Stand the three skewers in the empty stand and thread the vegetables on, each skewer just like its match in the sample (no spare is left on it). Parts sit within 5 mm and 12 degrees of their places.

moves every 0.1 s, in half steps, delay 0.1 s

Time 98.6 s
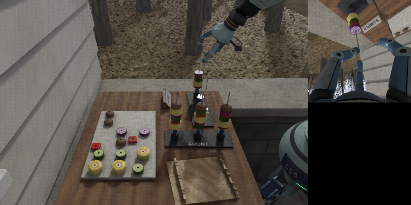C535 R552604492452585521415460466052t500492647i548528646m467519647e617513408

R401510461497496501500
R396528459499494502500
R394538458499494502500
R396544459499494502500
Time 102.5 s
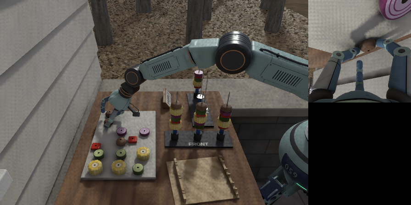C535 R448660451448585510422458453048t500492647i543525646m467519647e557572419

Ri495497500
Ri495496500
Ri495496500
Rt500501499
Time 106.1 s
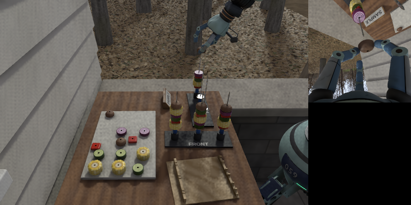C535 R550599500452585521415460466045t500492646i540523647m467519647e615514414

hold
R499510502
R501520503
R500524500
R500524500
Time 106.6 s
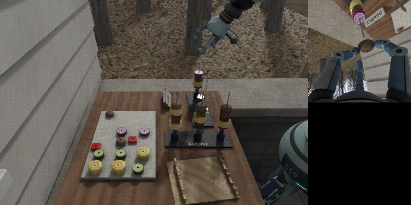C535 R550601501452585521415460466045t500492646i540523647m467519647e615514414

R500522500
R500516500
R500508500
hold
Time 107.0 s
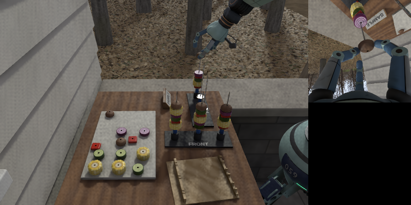C535 R550606500452585521415460466045t500492646i540523647m467519647e614515416

hold
R500514500
R500530500
R501548503
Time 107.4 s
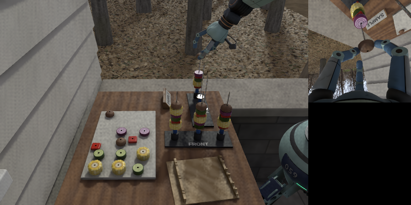C535 R550608500452585521415460466045t500492646i540523647m467519647e613516417

R501558503
R502556501
R502550501
R500536500
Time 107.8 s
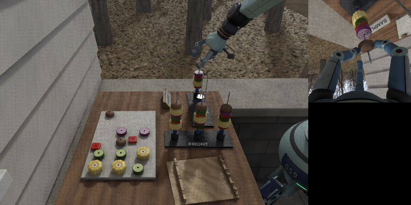C535 R550619501452585521415460466045t500492646i540523647m467519647e611517421

R500524500
R500510500
hold
hold
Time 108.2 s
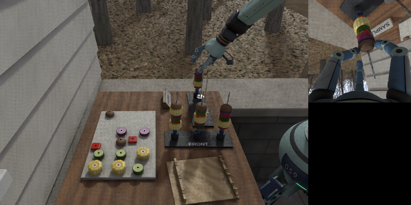C535 R550624501452585521415460466045t500492646i540523647m467519647e609519423

R500500500t500499500i506504500
hold
Ri506504500
Ri505503500
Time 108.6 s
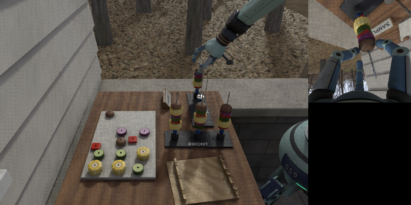C535 R551624501452585521415460466049t500492646i545526647m467519647e609519423

Ri502501500
Rt500501500
hold
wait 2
R519498493
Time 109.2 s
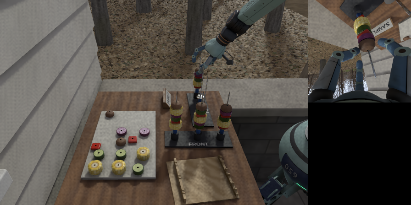C535 R551624501452585521415460466051t500492647i547528647m467519647e609519423

R540494487
R543486484
R535474484
R516450484
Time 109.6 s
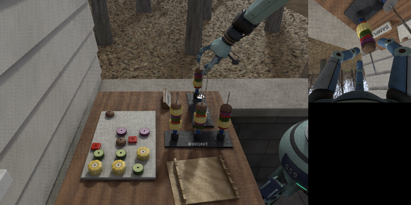C535 R557623498452585521415460466051t500492646i547528647m467519647e612517420

R496428480500502500500
R475424473500506500500
R456432465498508499500
R435446454500510500500
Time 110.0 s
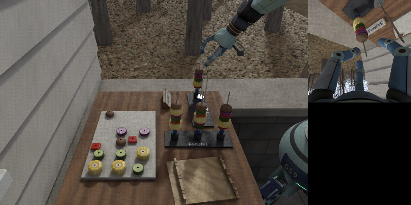C535 R557609494452585522414460468051t500492647i548528647m467519647e617513410

R416460440500512500500
R405476430499514502500
R401490427497516501500
R399502426497516501500
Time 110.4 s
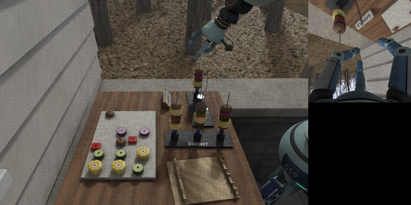C535 R540600482455585526412460475051t500492646i547528647m467519647e617512402

R400512425499518502500
R404522424499518502500
R407528422499518502500
R411536422497520501500
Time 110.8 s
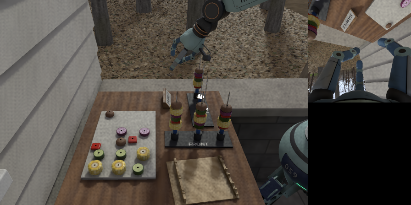C535 R516603464459585532409460488051t500492646i547528647m467519647e608515401

R411542422497520503500
R413546422499520504500
R415548423499518502500
R417552424499518502500
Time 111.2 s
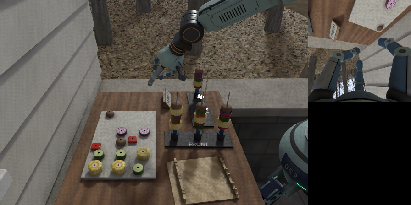C535 R499611449463585537409460501051t500492646i547528647m467519647e597520400

R418554422499518502500
R420556422499518502500
R422558423497518501500
R422560423497516501500
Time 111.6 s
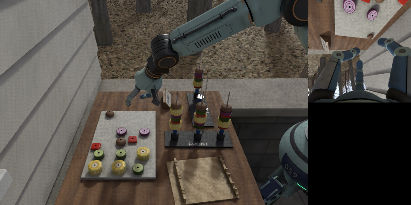C535 R479624430469585542410459515051t500492646i548528647m467519647e576537394

R421560425499514502500
R423562425499514502500
R425562426499512502500
R431558432499508502500
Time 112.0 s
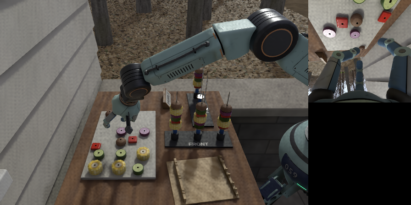C535 R465636415473585545412460524051t500492646i548528647m467519647e564553389

R442552444499506502500
R460544462
R475534480
R490516493
